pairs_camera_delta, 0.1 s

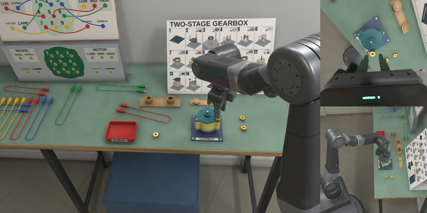R 205 16 1003, 8 69 72, 55 -63 54, 30. Base. Camera 861, -8 -70 -71

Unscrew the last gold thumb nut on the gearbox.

position x=-3 y=+2 z=-1 rotation rx=+0.2 ry=+3.5 rz=+4.2 | base forward=+0 left=+0 turn_left=+0.0
